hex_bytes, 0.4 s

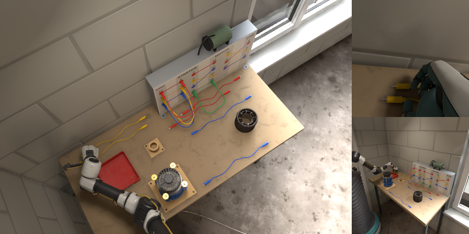R -516 1394 376, -33 94 -5, -16 0 99, 11, tips 17 28 107, 17 65 108, 6 43 74, -10 40 66, -21 39 59. Base. Camera 1418, -4 92 39, 100 5 0

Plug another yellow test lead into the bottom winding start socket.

8757B28EA8107DB821E27800800800800800800800800800800800800800800800800800800
